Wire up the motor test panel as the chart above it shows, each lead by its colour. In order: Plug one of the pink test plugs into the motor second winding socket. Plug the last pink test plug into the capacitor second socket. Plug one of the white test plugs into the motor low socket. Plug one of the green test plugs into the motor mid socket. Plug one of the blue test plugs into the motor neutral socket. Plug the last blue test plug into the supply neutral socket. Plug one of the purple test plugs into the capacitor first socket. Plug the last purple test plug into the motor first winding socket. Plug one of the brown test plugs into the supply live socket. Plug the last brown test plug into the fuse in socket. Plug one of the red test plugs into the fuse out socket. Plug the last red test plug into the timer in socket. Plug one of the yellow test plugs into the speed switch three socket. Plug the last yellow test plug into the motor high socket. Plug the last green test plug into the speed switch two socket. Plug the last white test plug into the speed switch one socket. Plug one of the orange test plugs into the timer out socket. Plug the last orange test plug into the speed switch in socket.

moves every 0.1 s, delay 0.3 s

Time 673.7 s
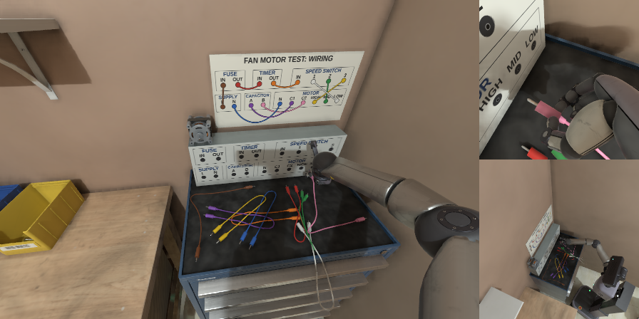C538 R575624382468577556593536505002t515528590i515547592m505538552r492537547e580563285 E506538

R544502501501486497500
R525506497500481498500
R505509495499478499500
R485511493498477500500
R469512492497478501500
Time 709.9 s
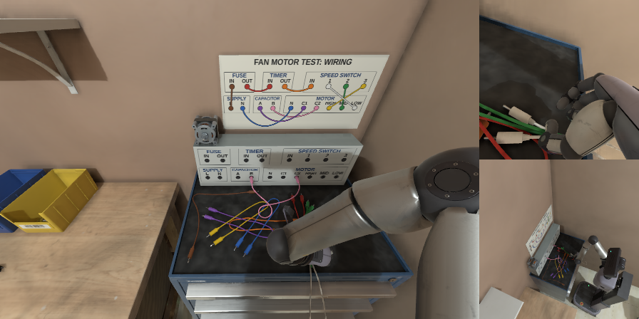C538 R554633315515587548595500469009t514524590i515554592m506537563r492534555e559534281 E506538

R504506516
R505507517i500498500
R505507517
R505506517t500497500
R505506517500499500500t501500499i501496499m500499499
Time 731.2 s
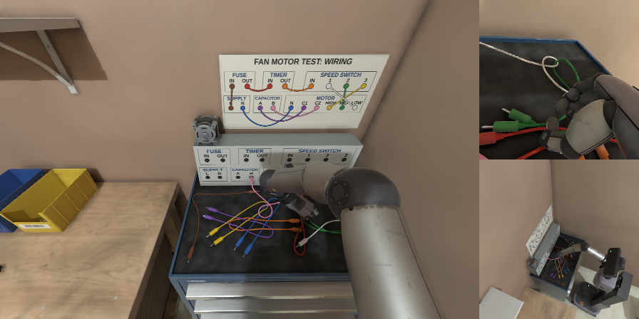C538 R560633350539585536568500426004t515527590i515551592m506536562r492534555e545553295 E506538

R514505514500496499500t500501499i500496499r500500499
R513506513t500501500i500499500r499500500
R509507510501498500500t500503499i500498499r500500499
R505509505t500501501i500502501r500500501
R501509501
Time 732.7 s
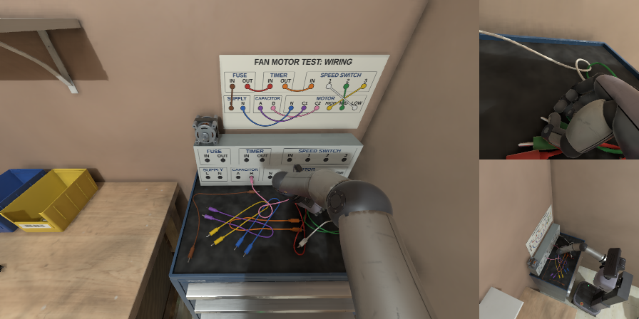C538 R572640358537584539573500431000t516532589i516549592m506536562r492534556e549562297 E506538

R504495498
R501489499
R500484499t500500501
R499486498t501501500
hold
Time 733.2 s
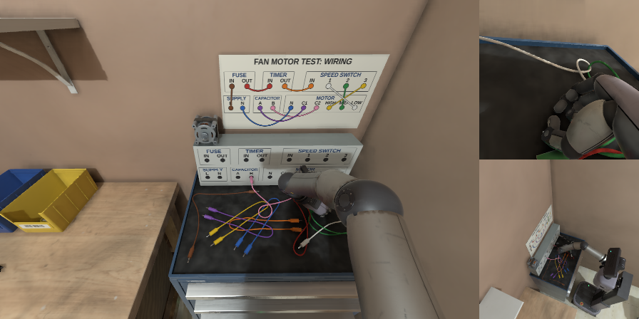C538 R576640357536585539573500431001t514529591i516549592m506536562r492534556e552560296 E506538

Rt501501499
hold
hold
R494497496500501500500t500494500i499505500
R490496492500503500500
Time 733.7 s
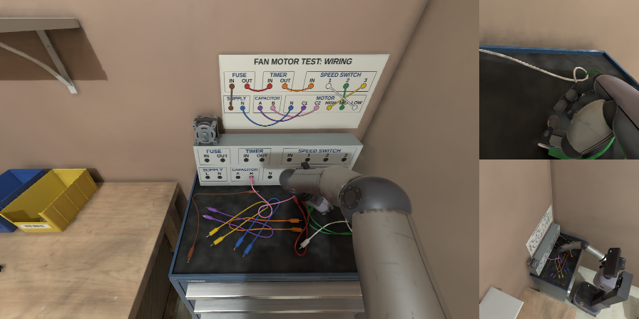C538 R576636356536585538573500431000t514530591i516549592m506536562r492534556e552558295 E506538

R487495490500504500500
R486495489500505500500t500498500
R486494489500505500500
R485495488500506500500
R486495489500506500500
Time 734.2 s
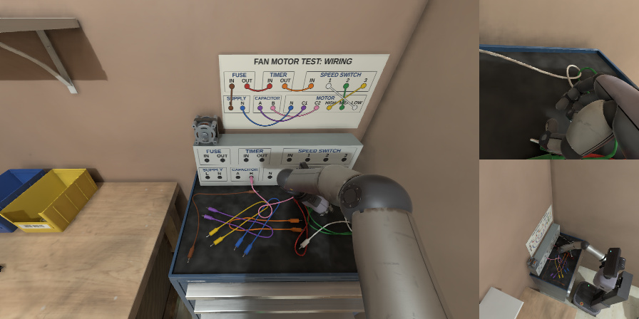C538 R573635354538585537570500429008t514525591i515554592m506536562r492534556e551556295 E506538

R486495489500505500500
R486495489500505500500
R486495489500505500500
R490496492
hold
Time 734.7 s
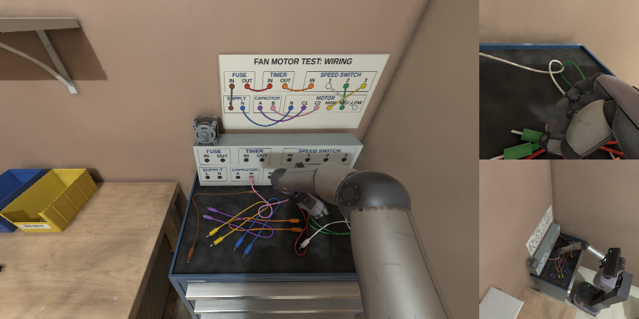C538 R568634350540585534565500424008t514524591i515554592m506536562r492534556e550554295 E506538

hold
hold
R502501504502496502500t500501500i500499500
R504504508504491504500t500503499i500497499r500500499e504494497
R506506512505487506500t500502500i500498500
R506506513506486506500t501503499i501497499
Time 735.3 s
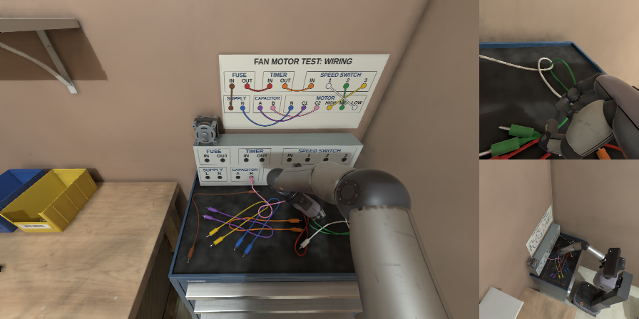C538 R565633348541585533562500421008t514524591i515554592m506536562r492534556e549553294 E506538

R506506513506486506500t500501500i500501500
R506506514506486506500i500501500
R507507514506486506500
R506507513505486506500
R504509509504490505500
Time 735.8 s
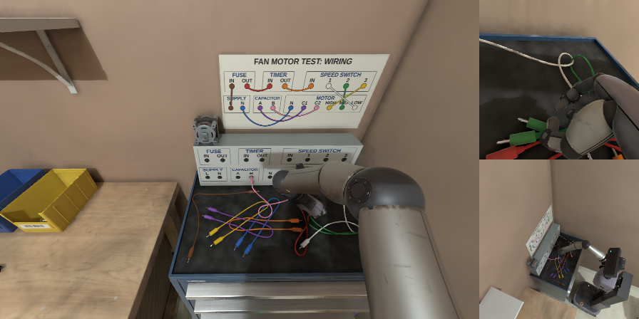C538 R568635353528585545574511434004t515527590i515552592m506536562r492534555e553550293 E506538

R501510504
R500510500
R499508499
hold
R499502500
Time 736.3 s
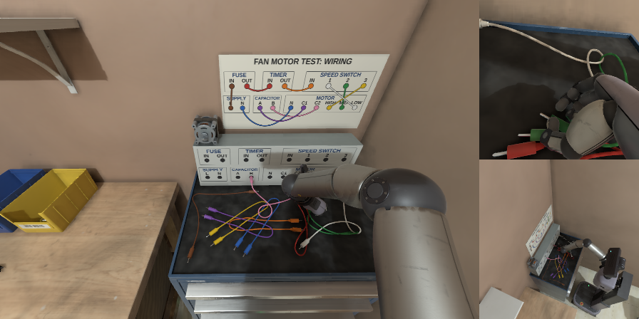C538 R569639358514583553582520447004t515527590i515552592m506536562r492534555e556551292 E506538

hold
Rt500499501
hold
hold
hold
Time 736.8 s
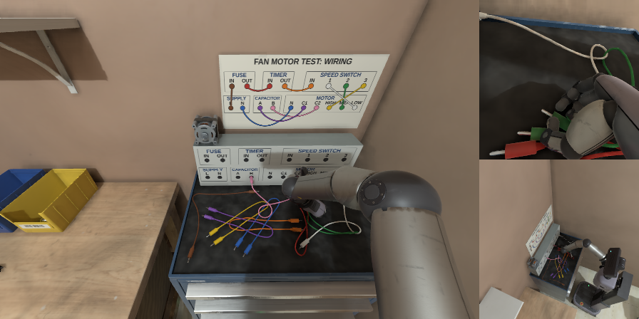C538 R569641358514583554582520447004t515527590i515552592m506536562r492534555e556552293 E506538

Rt499502500i500497500
Rt500504500i501495500
hold
R499500499t500503500i501495500
Rt500501499i500498498
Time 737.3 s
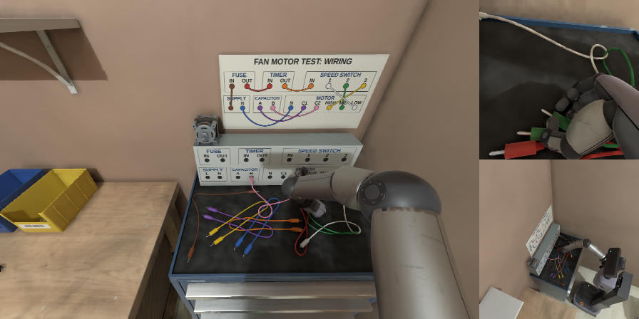C538 R569641358514583554582520447003t515528590i515551592m506536562r492534555e556552293 E506538

Rt500503497i501496496m500500498r500500498
Rt500506496i501494495m500500497
R500499501t500504498i501496498r500500497
R501497503t500502499i500498500m500500497
R504496506m500500497r500500498
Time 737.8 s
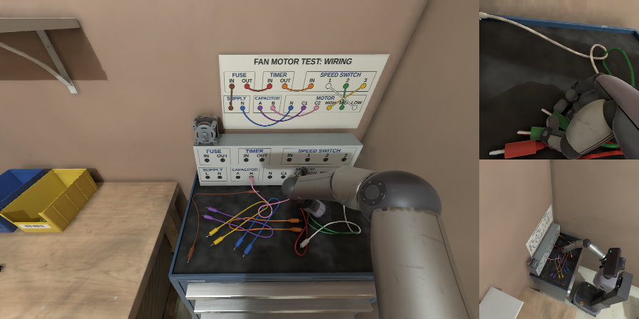C538 R569641358514583554582520447002t515528591i516549592m506536562r492534555e556552293 E506538

R506495509r500501498
R505496508t500503499i500497499m500501498
hold
hold
hold
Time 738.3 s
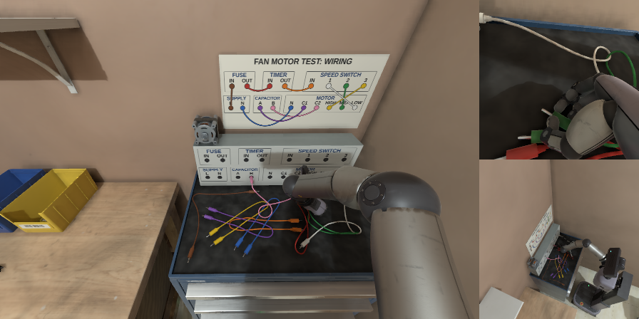C538 R571640360514583553582520447002t515528590i516549592m506536557r492534551e557553293 E506538

hold
hold
R504499502500500499500
R509499504499501498500
R513499506
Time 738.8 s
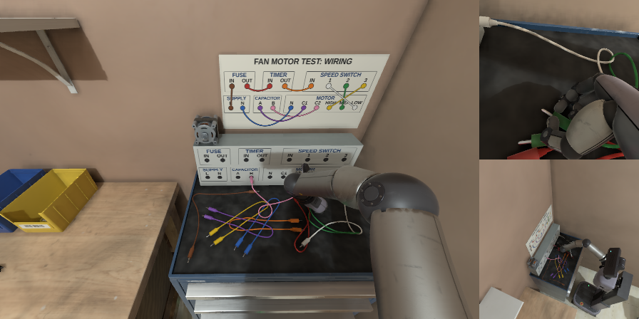C538 R571640361514583554582520447002t515528590i515549592m506537556r492535550e557554293 E506538

R514500507499501497500
R515499507499501497500
R515499507499501497500
R515499507498502498500
R515499507499502498500
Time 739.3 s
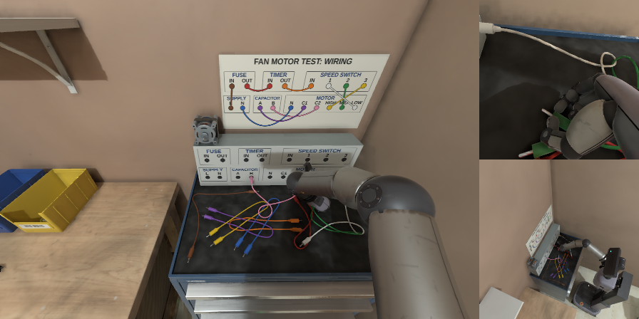C538 R576640363517583552582517446002t515528590i515549592m506537556r492535550e558557294 E506538

R515499507499501498500
R514499506499501497500
R510501504
R504503502
hold
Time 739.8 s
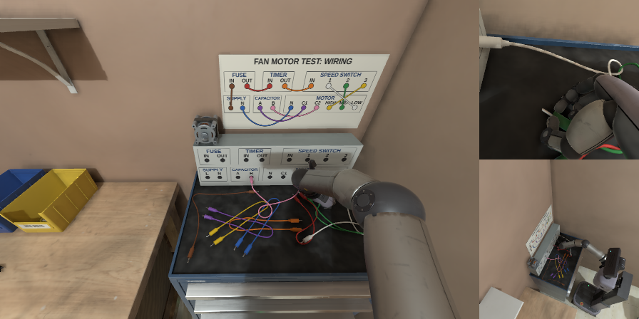C538 R582640366520584550581514444002t515528590i515549592m506537556r492535550e558560295 E506538

hold
hold
R499499499
hold
hold
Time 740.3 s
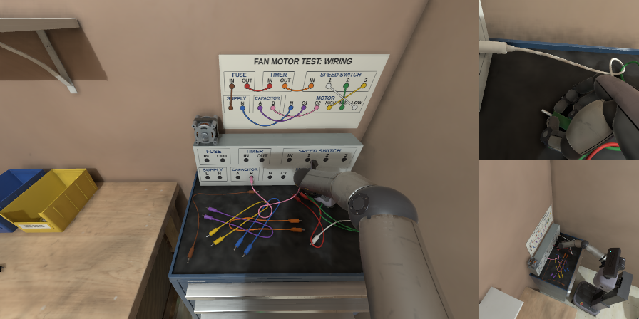C538 R585641368522584549581512443002t515528590i515549592m506537556r492535550e558563296 E506538

hold
Rt500502499i500498499
Rt499500500i500499500
Rt500498500i500502500
Rt500497500i500503500
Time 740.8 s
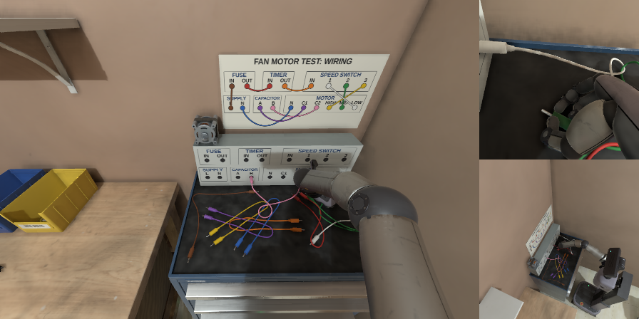C538 R585641368522584549581512443002t515528590i515549592m506537556r492535550e558563296 E506538

Rt500495500i499505500
Rt500498500i499504500m500500502r500500502
Rt500499500m500499504r500499503
Rm500500505r500499504
R499498499m500500504
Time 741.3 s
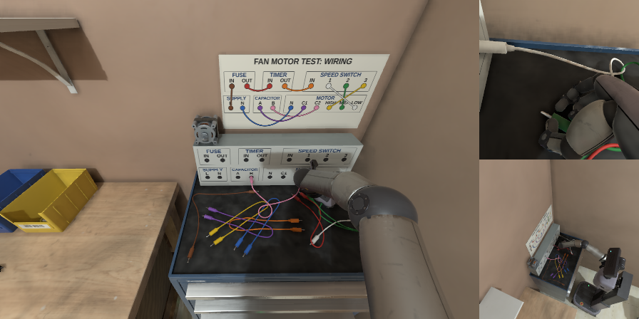C538 R585641368522584549581512443008t515524590i515553592m506537556r492535550e558563296 E506538

R499495499
R497492496499500499500r500500501
R493490490498500498500
R490489485498500497500r500500501
R487487482498500496500m500500501
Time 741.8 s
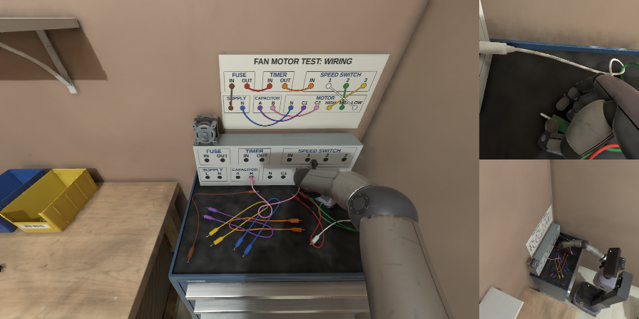C538 R585640367522584549581512443009t515524590i514554592m506537561r492534554e558563295 E506538

R487487481497500496500
R486487481497500496500
R486488482497500496500
R487488482497500495500
R489490485
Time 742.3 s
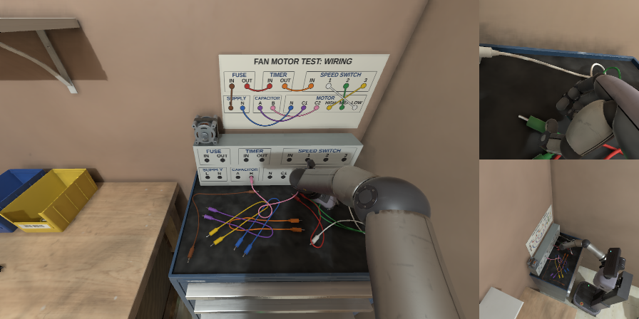C538 R580636361526585546582506443009t515524590i514554592m506537562r492534555e557555294 E506538

R493493490
R496497495499501499500
hold
hold
R499499499
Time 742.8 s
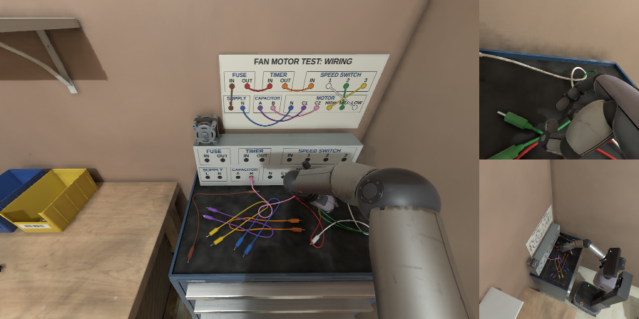C538 R577633356530585544582500443009t515524590i514554592m506537562r492534555e555550292 E506538

hold
hold
hold
R499498499
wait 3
R501495497501493502500
R503491496503485504500e511477486
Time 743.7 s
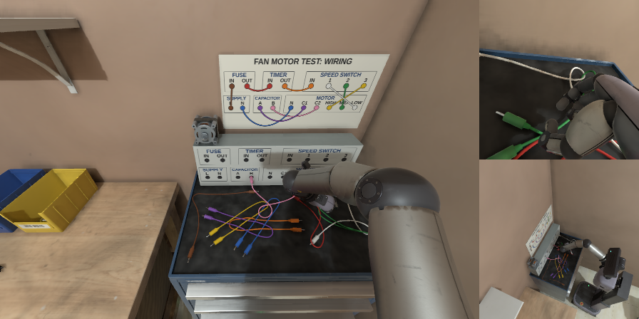C538 R577632355531585543582500442009t515524590i514554592m506537562r492534555e555550292 E506538

R504487495503480507500
R503486496503478507500
R502488500501478507500
R500490505500477506500
R500493509499477504500
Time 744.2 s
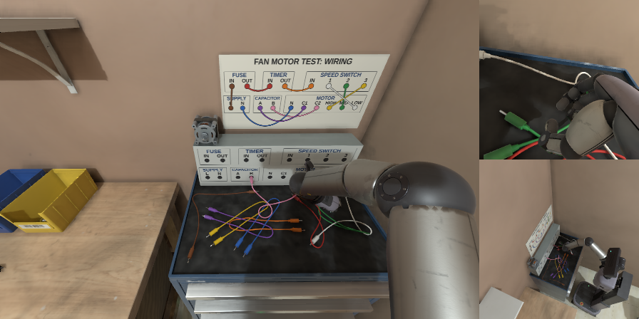C538 R578629355517585550591507459009t515524590i514554592m506537562r492534555e560543287 E506538

R499495510499477502500
R499497507499477499500
R499498502500477497500
R499500497501477495500
R499502493502477494500
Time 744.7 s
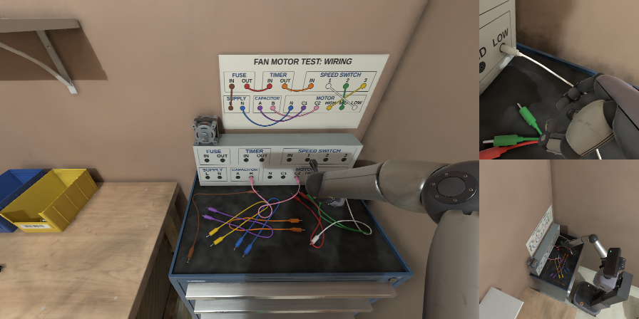C538 R577627358495586551599511491009t515524590i514554592m506537562r492534555e567539281 E506538

R498505492503478494500
R497508493503478494500
R495512500502481495500
R493515506502485497500
R494512507501490498500
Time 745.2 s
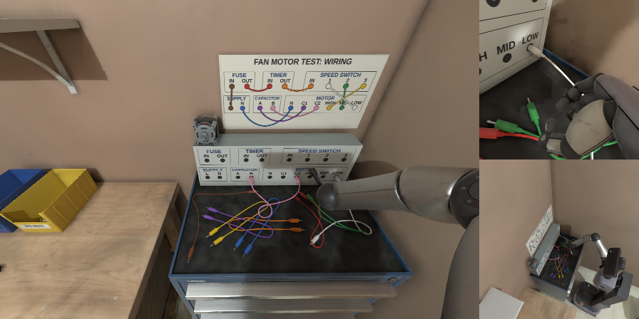C538 R577628357486585550598504520009t515524590i514554592m506537562r492534555e570537278 E506538

hold
R498501502
hold
hold
hold
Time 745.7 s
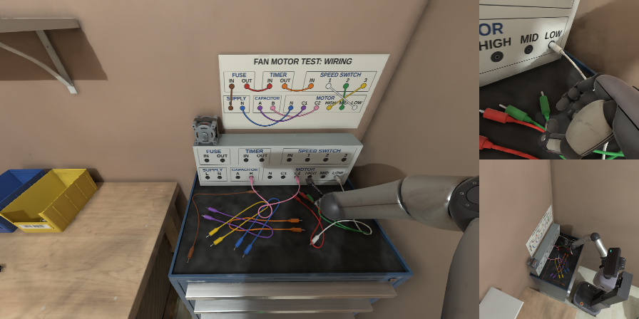C538 R575633358480585549593500537009t515524590i514554592m506537562r492534555e572540279 E506538

hold
hold
R499499500
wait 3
R497502507498500499500
R496505515495499498500
R495507521494498497500
R494507523493498497500
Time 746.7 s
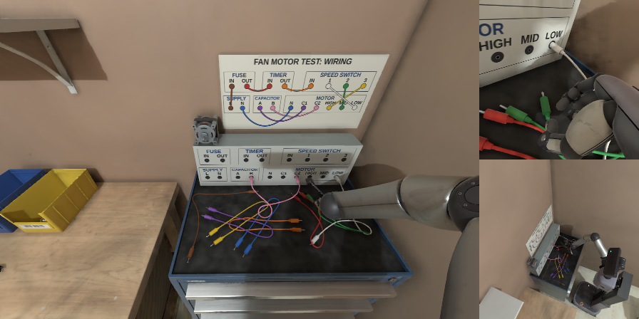C538 R575633359481585549593500537009t515524590i514554592m506537562r492534555e572541280 E506538

R494506523493498497500
R494507522493498497500
R495508516
R497511508
R499510502500502499500
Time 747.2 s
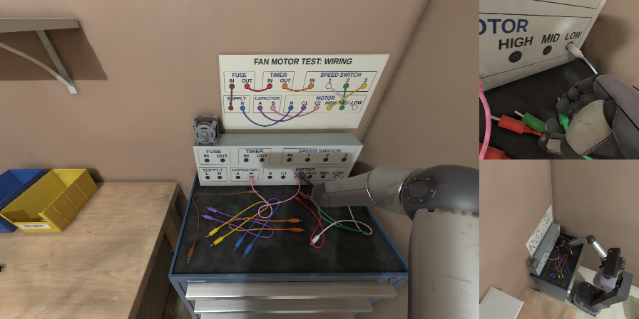C538 R574636368483590539592500540009t515524590i514554592m506537562r492534555e563545287 E506538

R500509499500505500500
R500507500500508500500
R500507500500510500500
R500508500500510500500t499499501
R499509500500508500500t499498502
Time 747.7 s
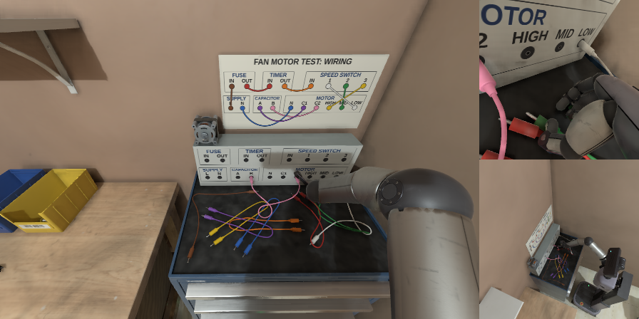C538 R574640370485591538593500536008t515525589i514554592m506537562r492534555e561549290 E506538

Rt498497503
hold
R500508501t497496504
Rt497495504
Rt497494505
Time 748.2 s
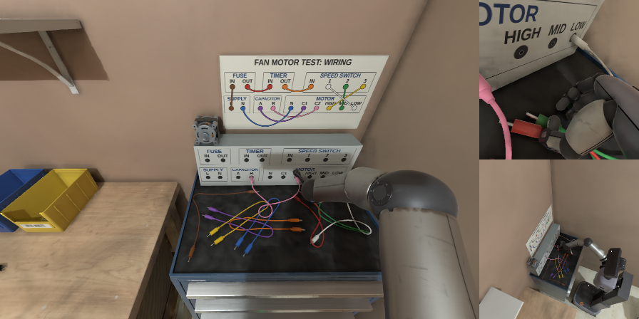C538 R574641371489591540596500527006t516527588i514554592m506537562r492534555e560551292 E506538

Rt497494506
Rt497493506
hold
R500508501t496493506
R500505501t496492505
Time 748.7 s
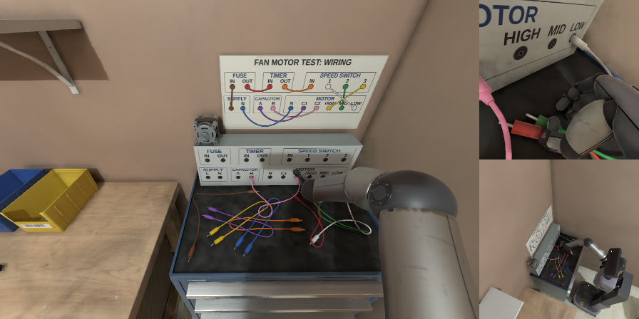C538 R574641371489591540596500527006t515527589i514554592m506537562r492534555e560551292 E506538

R499501501t496492505
R499497500t496492505
R499494498
R500492493500497499500
R500491487500494499500t499497502
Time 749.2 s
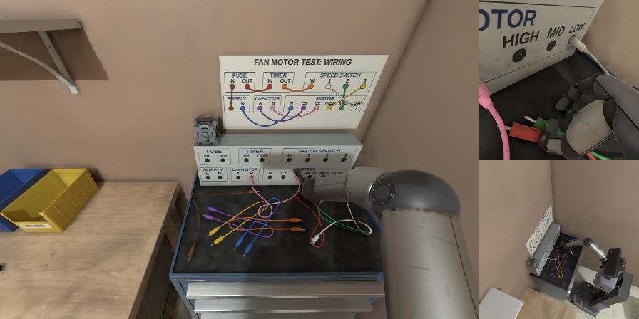C538 R574639371489591540596500527010t513523591i514554592m506537562r492534555e560550291 E506538

R501490483500492500500t500501500
R501490481500491500500t502505497
R501490481500491500500t503506496
R500492483500492500500
R499494489
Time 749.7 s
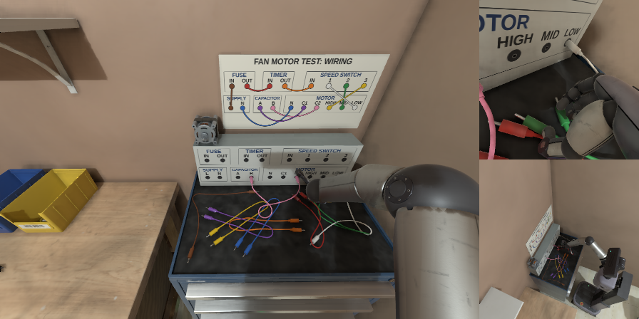C538 R574637366487591539594500533014t512519594i514554592m506537562r492534555e561546288 E506538

R499497494
hold
hold
R497503505499500502500
R495507510498501505500
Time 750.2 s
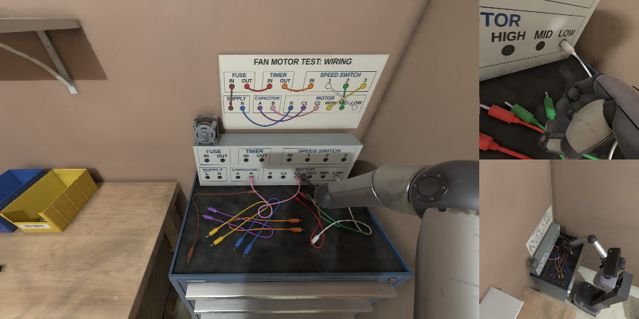C538 R574634361483591537591500541009t514524591i514554592m506537562r492534555e564540284 E506538

R493510515497501507500
R492510516497501507500
R492511513497501505500
R493512508
R495512505
R496511503
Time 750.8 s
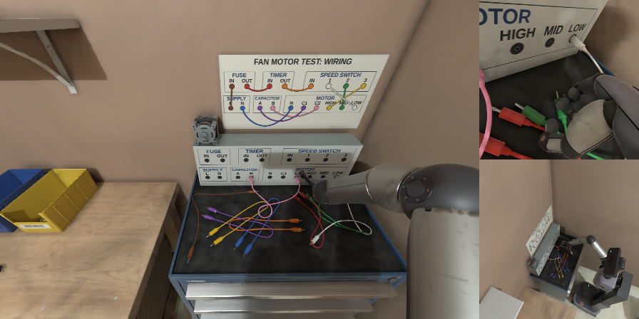C538 R572638366477591534591508540009t514524591i514554592m506537562r492534555e564545287 E506538

R497507502
hold
Rm499500500
hold
Rm499500501
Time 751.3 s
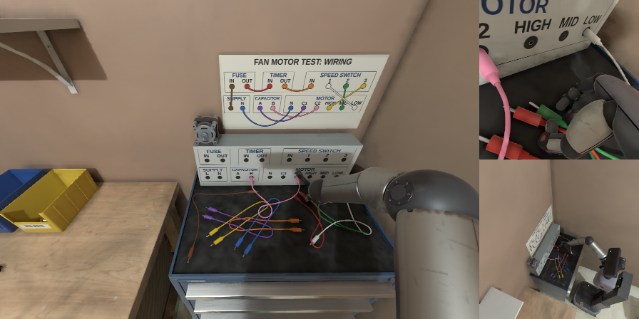C538 R571641368476591534592510539008t514524591i514554592m506537562r492534555e563549289 E506538

Rm500500501
hold
Rt500503500i501495500
Rt500504500i501494500
Rt500504500
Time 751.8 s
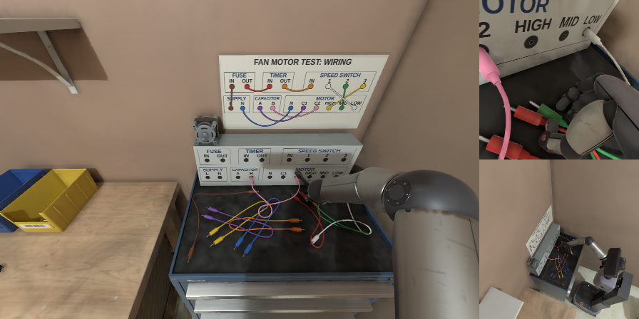C538 R571641369477591534592509539008t515525591i514554592m505536562r492534555e563549290 E506538

Ri501494499
Ri500499499
Rt500498499i500498499
Rt501504497i501493496m500500499r500500499
Rt501510495i502488494m500500497r500500497
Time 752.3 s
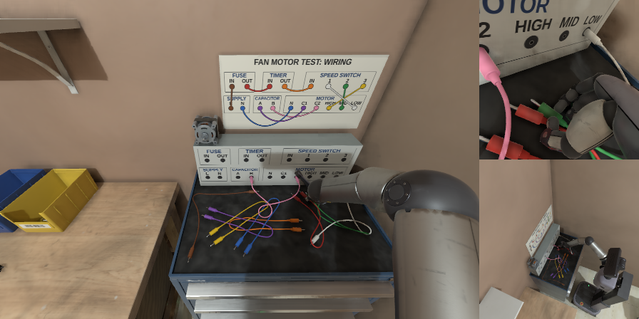C538 R571641369477591534592509539002t515528591i516549592m505536563r492534555e563549290 E506538

Rt502514493i503486492
R498500500m500500497
R498496499t502515492i503486491m501500497r500500498
R499490499i503486491r500500498
R499484500t501514493i502487492m500500497r500500498
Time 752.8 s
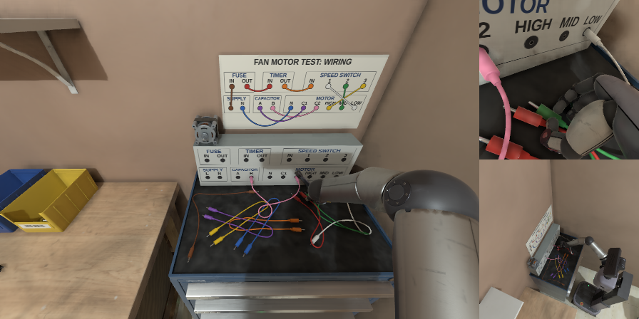C538 R571642369477591534592509539002t515527591i516547592m505536560r492534553e563549289 E506538

R499479499t501510495i502491495r500500498
R499478499t501508496i501493496m500500497r500500498
R499484499r500501498
R499491499r500501498
Rm500501499
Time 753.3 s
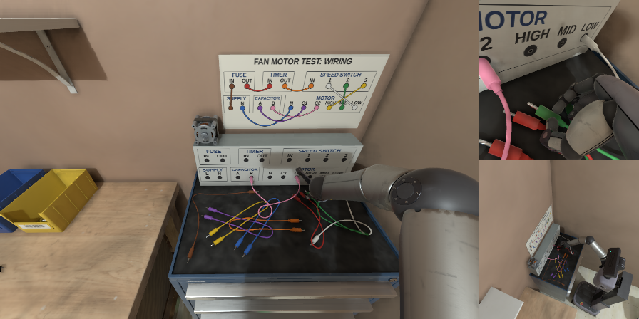C538 R571638368476591534592510539002t515527591i517546592m505536556r492534550e564546287 E506538

hold
Rm500501499r500501499
hold
hold
hold
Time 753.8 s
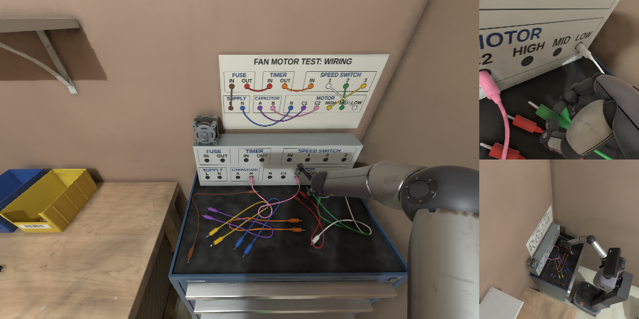C538 R571634368476591533592510539003t515527591i516546592m506537553r492535548e564544286 E506538

hold
R508498497502507499500
R518498495503515498500
R526498493503521497500e491499503
R529499492503523497500
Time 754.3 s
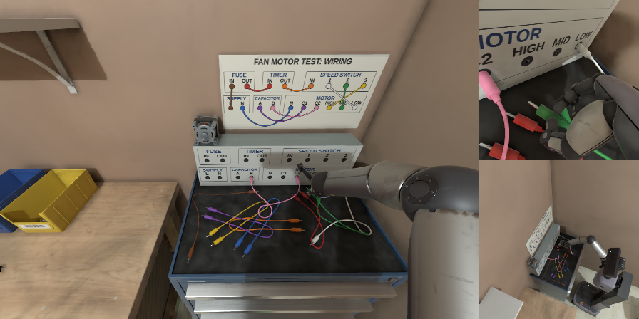C538 R571634368476591534592510539003t514527591i516546592m506538553r492536547e564544286 E506538

R530500492503524496500
R531502492503524496500
R530506492502524495500
R529512493502523496500
R521517494501518496500
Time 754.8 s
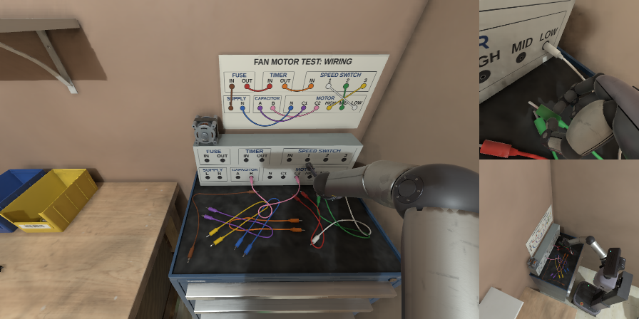C538 R581634366489590542599506514003t515527591i516546592m506538553r492536547e562544287 E506538

R514520496501512498500t500508496r500501500
R506515497
hold
hold
R499499499500500499500
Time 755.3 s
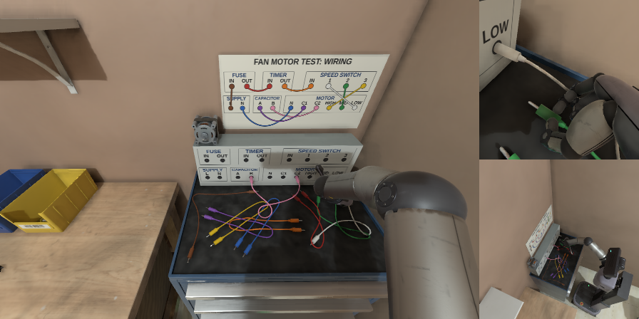C538 R593639364506589545599501484003t514527591i516546592m506538553r491536547e561551291 E506538

hold
hold
Rt501507497i501494497r500499500
Rt501504498i500499498m500499504r500498503
Rt500499499i499506499m500501506r500499504
